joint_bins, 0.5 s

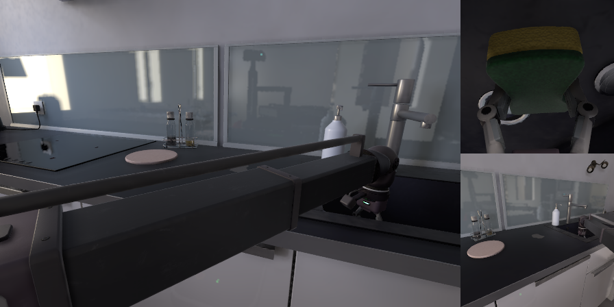R joints 36 251 241 0 -90 9, 839 -568 828, 0 0 -100, 70 71 0, 46. Torso joints 523. Camera 212 -385 1174, 92 31 -26, 32 -95 2

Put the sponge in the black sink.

128 128 128 128 128 128 162 94
